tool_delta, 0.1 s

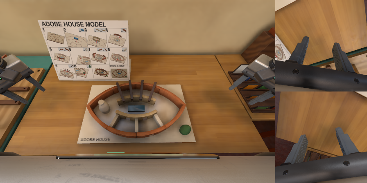R 361 321 192, 0 100 0, -58 0 82, 60. L -361 321 192, 0 100 0, -58 0 -82, 50. Base. Head 0 58. Camera 518, 0 85 53, 100 0 0

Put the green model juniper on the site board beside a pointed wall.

done
